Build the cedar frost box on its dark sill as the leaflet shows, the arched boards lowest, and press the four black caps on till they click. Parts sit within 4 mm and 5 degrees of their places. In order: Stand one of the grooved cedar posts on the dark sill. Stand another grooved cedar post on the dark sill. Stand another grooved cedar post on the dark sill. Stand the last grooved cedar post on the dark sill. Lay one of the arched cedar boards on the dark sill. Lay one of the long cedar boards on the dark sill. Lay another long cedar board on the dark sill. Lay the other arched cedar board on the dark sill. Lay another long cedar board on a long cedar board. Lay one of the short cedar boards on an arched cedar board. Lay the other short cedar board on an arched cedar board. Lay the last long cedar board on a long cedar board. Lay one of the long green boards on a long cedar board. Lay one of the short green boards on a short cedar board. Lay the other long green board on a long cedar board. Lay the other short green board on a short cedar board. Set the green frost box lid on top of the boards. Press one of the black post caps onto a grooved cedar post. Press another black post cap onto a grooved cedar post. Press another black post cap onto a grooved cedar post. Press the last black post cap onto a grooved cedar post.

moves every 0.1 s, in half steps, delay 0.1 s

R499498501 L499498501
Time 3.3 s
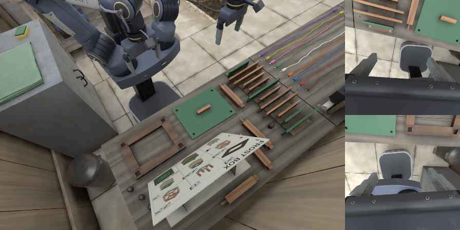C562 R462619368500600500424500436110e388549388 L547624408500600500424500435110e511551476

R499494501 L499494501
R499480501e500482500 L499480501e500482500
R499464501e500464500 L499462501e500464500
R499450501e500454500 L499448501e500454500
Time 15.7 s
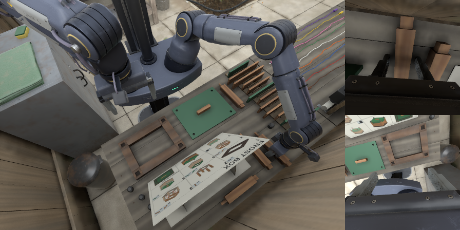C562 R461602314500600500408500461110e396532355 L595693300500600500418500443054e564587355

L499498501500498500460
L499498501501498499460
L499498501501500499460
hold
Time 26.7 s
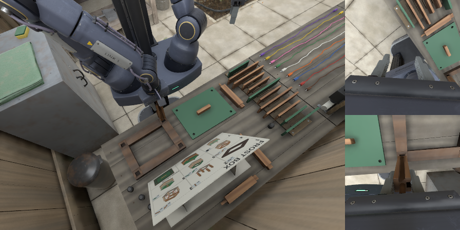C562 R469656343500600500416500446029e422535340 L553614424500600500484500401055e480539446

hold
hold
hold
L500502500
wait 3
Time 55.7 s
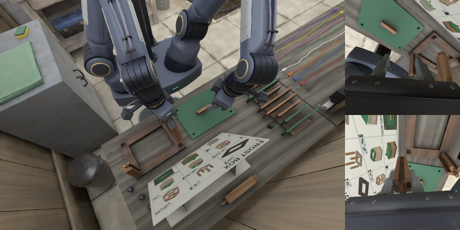C562 R485633309518598490438520576029e451535382 L525633333473594521453506412055e544540387

R527588497513516523500 L567550574480498472500
R517576504512514519500 L563546570480498472500
R511562506509510513500 L559540565482500474500
R504538504505504506500 L541528549485500481500
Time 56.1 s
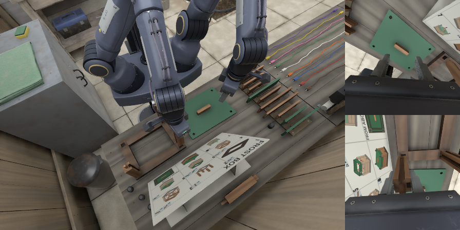C562 R491651309502600499445502583029e473549374 L539644347492599506455502411055e543535402

R500524503 L528518534491500487500
R497510500 L512508516
hold
hold
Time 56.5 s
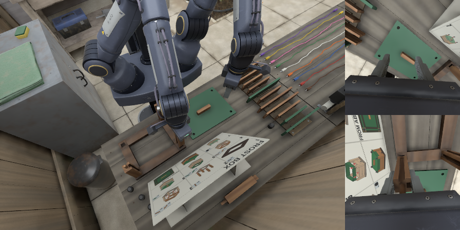C562 R491656309500600500446500584029e477553372 L545647353499600500455500411055e541534409

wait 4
L494498500
hold
hold
hold
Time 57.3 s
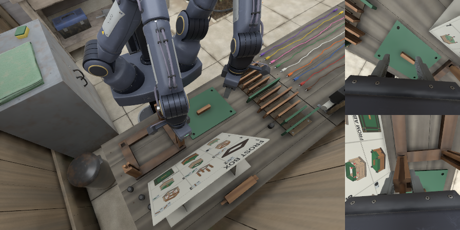C562 R491656309500600500446500584029e477553372 L545647353499600500455500411055e541534409

R499500501
R497504500
R497508497500500503500
R497512500
R499512501
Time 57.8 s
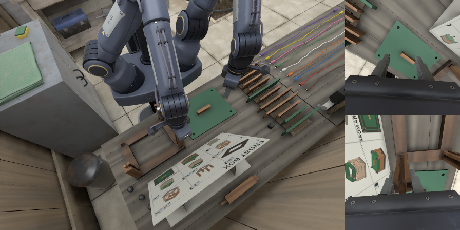C562 R491657309499600500446500584029e477553372 L545647353499600500455500411055e541534409

R499510501
R497510500
R496510501
R496510501
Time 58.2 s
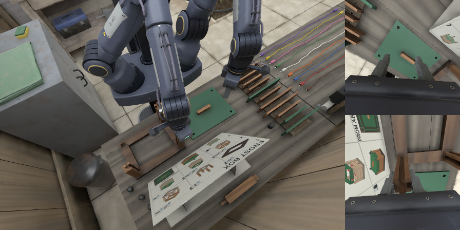C562 R491659309499600500446499584029e478555371 L545647353499600500455500411055e541534409

R497510500
R497510500
R499510501
R497508503
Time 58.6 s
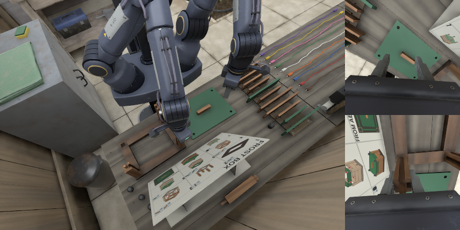C562 R491662308499600500446499584029e479556370 L545647353499600500455500411055e541534409

R497506503
R497498500
hold
hold
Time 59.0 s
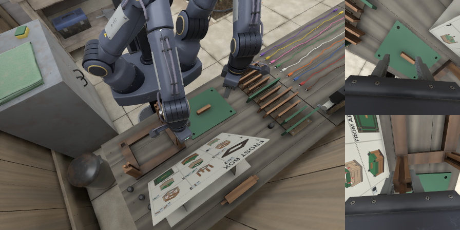C562 R491662308499600500446499584029e479556370 L545647353499600500455500411055e541534409

hold
hold
hold
R497500503500500500527
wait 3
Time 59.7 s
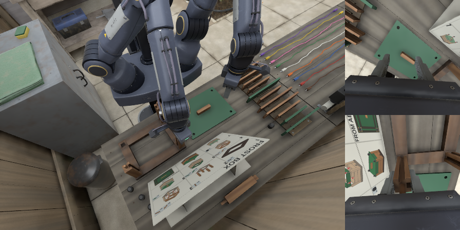C562 R491662308499600500446499584029e479556370 L545647353499600500455500411055e541534409

hold
R497498500
hold
hold
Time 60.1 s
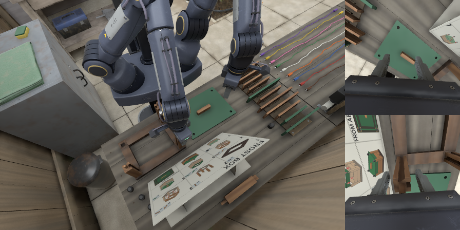C562 R491662309499600500446499584056e479556370 L545647353499600500455500411055e541534409

hold
hold
hold
hold
R499486501 L502504487500496503492
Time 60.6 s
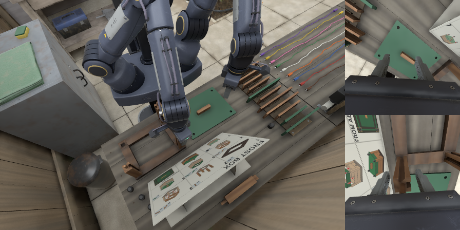C562 R491662308499600500446499584056e479556370 L545647353499600500455500411055e541534409

R499470501 L507510472500492506500
R499448501 L518518451497486511500
R496430501499500499496 L530522438496478517500
R496414504500500494500 L549520437496474520500
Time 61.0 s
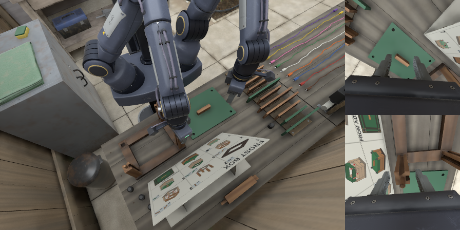C562 R491655309499600500446499584056e478554372 L547650345493600499462497408047e544536403

R491406508502498487500 L561512445495472521500
R484398515503498479500 L573502459495470521500
R475400523501498472500 L578494473496470522500
R467400529502500466500 L583488482495470524500
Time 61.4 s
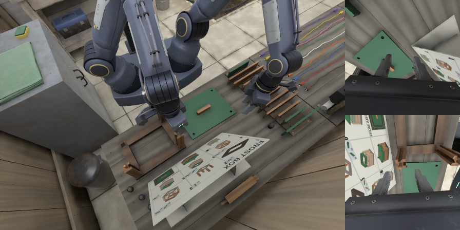C562 R489635310511599501445505583052e466543377 L561652335478597494483490402047e553542394

R463402533503498465500e364438523 L583486487495470524500
R456402537503498462500e350448525 L581484489496470522500
R453404540502498463500e350464530 L574486487496470522500
R454406541503498465500e364482537 L562490476495470521500
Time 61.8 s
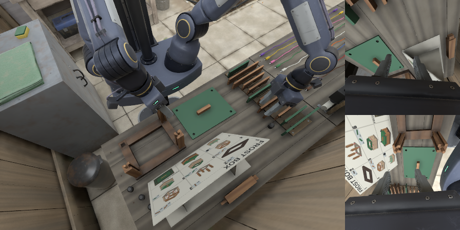C562 R481614317537593502448519583052e438530383 L579649331464592485506487401047e562549393

R457404542503498468500e389498547 L550496466495470521500
R460408539503498468500e426510556 L531504448496470522500
R466412534503498470500 L514512431496470522500
R475430526501498477500 L493520415495472521500
